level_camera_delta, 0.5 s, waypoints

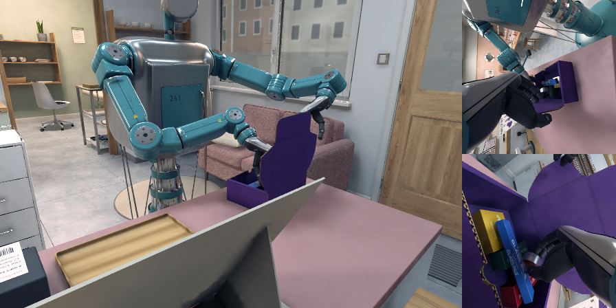R 122 354 841, 3 90 -43, 94 -17 -29, 30, tips 14 25 124, 21 71 125, 4 71 125. L 280 245 968, 9 82 -56, 99 -4 10, 36, tips 15 -21 124, 21 -73 125, 4 -73 125. Base. Camera 1223, 1 31 95, 100 -2 0

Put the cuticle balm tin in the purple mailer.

R499502500500500500485t501507500i500492500m500490500 L500500500500500500501t500499500i500499500m500500500 B500500500
